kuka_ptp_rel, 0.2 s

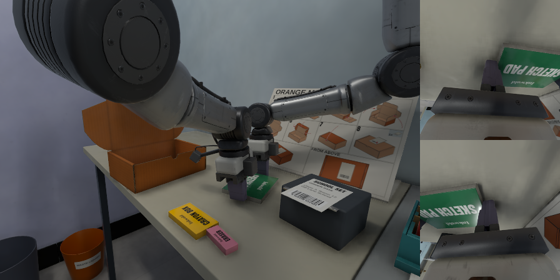R joints -14 8 -19 91 7 -81 5, 250 -170 14, -11 3 -99, 24 -97 -6, 0. L joints 12 14 -77 84 22 -71 84, 210 -8 14, -9 -9 -99, 23 -97 7, 0. Torso joints 588. Base. Camera -85 368 260, 70 -67 -23, -69 -72 1

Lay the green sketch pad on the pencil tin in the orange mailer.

R: PTP_REL {A1 -0.33, A2 0.13, A3 0.02, A4 1.21, A5 0.00, A6 -0.84, A7 0.13}
R: GRIP(0.3)
L: PTP_REL {A1 0.06, A2 0.34, A3 0.15, A4 1.29, A5 0.05, A6 -0.97, A7 0.22}
L: GRIP(0.2)
